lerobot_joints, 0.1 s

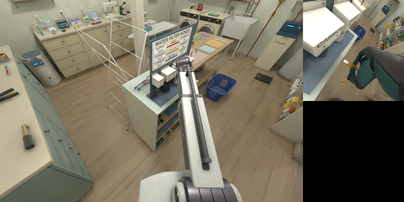R joints 1 101 125 -17 -81 46, 707 -44 1097, -12 17 -98, 68 -71 -20, 0, tips 18 35 105, 20 60 104, 7 32 70, -8 29 64, -17 31 56. Torso joints 704. Base. Head 0 49. Camera 32 171 1682, 66 0 -75, 0 -100 0
{"j1.pos": 1.0, "j2.pos": 100.5, "j3.pos": 124.9, "j4.pos": -16.9, "j5.pos": -81.5, "j6.pos": 45.5, "grip.pos": 0, "thumb_x.pos": 18.5, "thumb_y.pos": 35.5, "thumb_z.pos": 104.5, "index_x.pos": 19.5, "index_y.pos": 59.8, "index_z.pos": 103.7, "middle_x.pos": 6.8, "middle_y.pos": 32.0, "middle_z.pos": 69.6, "ring_x.pos": -7.8, "ring_y.pos": 28.9, "ring_z.pos": 64.0, "little_x.pos": -17.0, "little_y.pos": 30.7, "little_z.pos": 56.5, "t1.pos": 704.3, "forward.pos": 0.0, "left.pos": 0.0, "turn_left.pos": 0.0, "pan.pos": 0.0, "tilt.pos": 48.7}

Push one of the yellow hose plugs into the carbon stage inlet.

{"j1.pos": -0.9, "j2.pos": 100.1, "j3.pos": 144.2, "j4.pos": -17.4, "j5.pos": -81.5, "j6.pos": 47.4, "grip.pos": 0, "thumb_x.pos": 20.0, "thumb_y.pos": 47.6, "thumb_z.pos": 97.4, "index_x.pos": 21.0, "index_y.pos": 49.0, "index_z.pos": 97.3, "middle_x.pos": 6.9, "middle_y.pos": 32.0, "middle_z.pos": 69.8, "ring_x.pos": -8.3, "ring_y.pos": 28.9, "ring_z.pos": 62.3, "little_x.pos": -16.1, "little_y.pos": 30.7, "little_z.pos": 57.3, "t1.pos": 704.4, "forward.pos": -0.1, "left.pos": -0.1, "turn_left.pos": 0.0, "pan.pos": 0.0, "tilt.pos": 48.6}
